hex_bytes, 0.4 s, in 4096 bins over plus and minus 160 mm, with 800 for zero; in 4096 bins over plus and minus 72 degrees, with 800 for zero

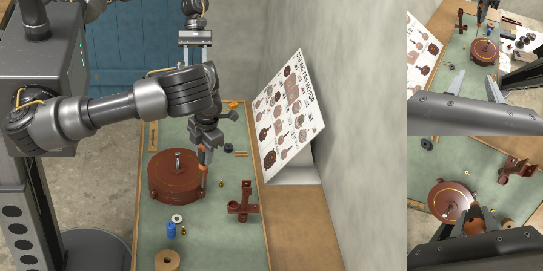R 39 1079 1058, -1 100 -1, 59 0 -80, 33. L 8 1005 1394, 3 71 -71, -100 0 -5, 46. Base. Camera 1294, 2 69 73, 100 -4 0

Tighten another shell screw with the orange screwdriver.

7FE8088027F57FF247FF0800800800800800800945800800800
